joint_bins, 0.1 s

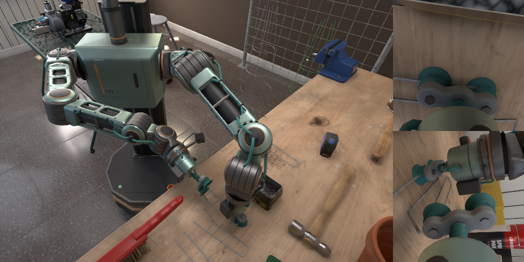R joints 96 -19 83 61 16 33 20, 622 343 68, 71 67 -22, 16 14 98, 40. L joints 119 8 -38 53 -58 -55 -25, 660 421 -11, 1 0 -100, 79 62 1, 40. Torso joints 505. Camera 977 326 614, -72 -2 -69, -2 100 0

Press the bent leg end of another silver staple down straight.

128 129 129 131 131 128 129 255 128 128 128 128 128 128 128 255 128
